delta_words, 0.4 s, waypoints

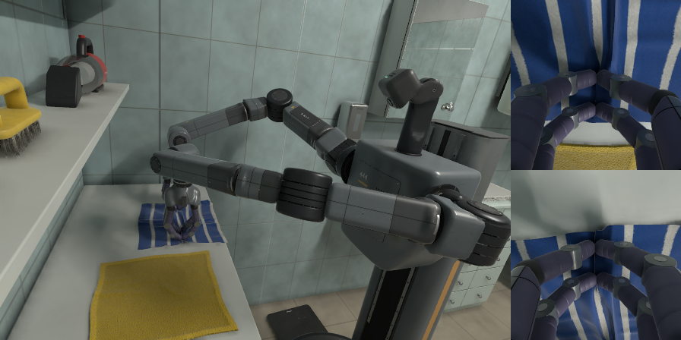R -247 566 1046, 0 100 0, 98 0 22, 0, tips 22 -9 175, 22 8 175, -22 8 175, -22 -8 175. L -185 567 852, 0 100 0, 95 0 30, 0, tips 22 9 174, 22 -8 174, -22 -8 174, -22 8 174. Camera 1445, 4 35 94, 99 -11 0

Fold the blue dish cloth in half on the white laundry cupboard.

R down 1 open 19t500490502i500512502m500513501r500485501 L down 2 tipaway 0 open 24t500513502i500487502m500486502r500514502
